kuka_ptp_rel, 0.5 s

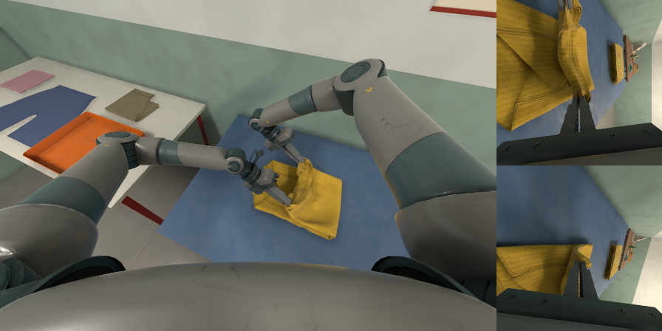R joints 89 7 -131 77 -81 102 -90, 557 -230 116, -31 -73 -61, -24 -57 79, 4. L joints 64 23 -99 114 85 -35 58, 363 -145 117, -30 -73 -61, -23 -57 79, 5. Torso joints 803. Base. Head 0 56. Camera 128 1 716, 56 0 -83, 0 -100 0

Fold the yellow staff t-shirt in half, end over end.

R: PTP_REL {A1 -5.20, A2 -5.90, A3 -0.97, A4 -11.58, A5 -0.24, A6 2.39, A7 -3.66}
R: GRIP(0.8)
L: PTP_REL {A1 -5.03, A2 3.48, A3 2.33, A4 -4.52, A5 10.33, A6 -0.17, A7 -16.53}
L: GRIP(6.7)
